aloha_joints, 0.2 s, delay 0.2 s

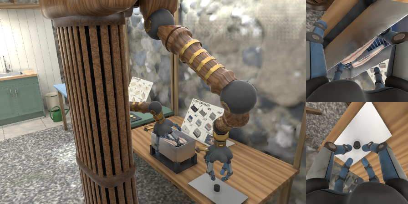R joints 98 64 -146 111 37 -57 48, 308 -425 108, 0 0 -100, 100 -8 0, 49, tips 0 -35 179, 35 0 179, 0 34 179, -34 0 179. L joints -69 -18 4 111 -20 -83 -23, 333 -40 150, 40 1 -92, -2 100 0, 148, tips 0 86 179, 116 0 177, 0 -81 179, -115 0 177. Torso joints 712. Base. Camera -583 -957 862, 62 72 -32, 75 -66 -4
[-1.199, -0.320, 0.064, 1.936, -0.356, -1.449, -0.393, 0.76, 0.000, 0.086, 0.179, 0.116, 0.000, 0.177, 0.000, -0.081, 0.179, -0.115, 0.000, 0.177, 1.712, 1.119, -2.541, 1.929, 0.646, -1.000, 0.829, 0.25, 0.000, -0.035, 0.179, 0.035, 0.000, 0.179, 0.000, 0.034, 0.179, -0.034, 0.000, 0.179, 0.712, 0.000, 0.000, 0.000]

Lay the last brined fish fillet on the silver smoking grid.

[-1.199, -0.319, 0.064, 1.936, -0.357, -1.451, -0.393, 0.77, 0.000, 0.087, 0.179, 0.115, 0.000, 0.177, 0.000, -0.082, 0.179, -0.115, 0.000, 0.177, 1.703, 1.077, -2.554, 1.855, 0.633, -0.965, 0.815, 0.25, 0.000, -0.034, 0.179, 0.035, 0.000, 0.179, 0.000, 0.035, 0.179, -0.034, 0.000, 0.179, 0.712, 0.000, 0.000, 0.000]
